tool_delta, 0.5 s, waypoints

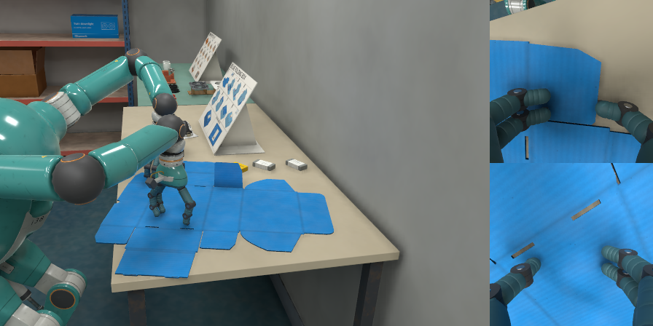R -170 572 1028, -1 100 0, -85 -1 52, 72, tips 0 -45 145, 12 43 146, -12 44 146. L -272 587 1299, -17 98 -11, 4 11 99, 46, tips 0 34 130, 12 -30 131, -12 -30 131. Base. Camera 591, 1 38 93, 100 -3 0

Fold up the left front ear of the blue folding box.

R500499514502501500504t500500500i500498502m500509500 L503487473502500500486t500493499i500500500m500500500 B500500500
